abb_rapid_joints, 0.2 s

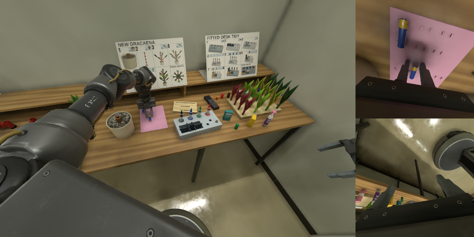R joints 96 54 -108 67 -72 33 16, 560 -453 132, 0 42 -91, -100 0 0, 110. L joints 86 26 -130 37 -67 39 -38, 607 430 18, -16 -11 -98, 59 -81 0, 27. Torso joints 674. Base. Head 22 47. Camera 125 29 630, 63 25 -73, 37 -93 0
T_ROB_R: MoveAbsJ [96.1,53.7,-108.3,66.8,-72.4,32.8,15.9], vmax, fine, tool0;
T_ROB_R: g_MoveTo 110.0;
T_ROB_L: MoveAbsJ [86.4,26.0,-130.0,37.2,-67.0,38.5,-37.7], vmax, fine, tool0;
T_ROB_L: g_MoveTo 26.7;
Set_torso [674.2];
Set_base [0.0,0.0,0.0];
Set_head [21.9,47.1];

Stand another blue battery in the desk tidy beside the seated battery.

T_ROB_R: MoveAbsJ [96.2,53.8,-108.2,67.1,-72.5,32.6,16.1], vmax, fine, tool0;
T_ROB_L: MoveAbsJ [85.9,24.2,-133.0,33.3,-67.0,43.2,-39.3], vmax, fine, tool0;
T_ROB_L: g_MoveTo 0.0;
Set_base [-0.3,0.0,0.0];
Set_head [21.8,47.0];
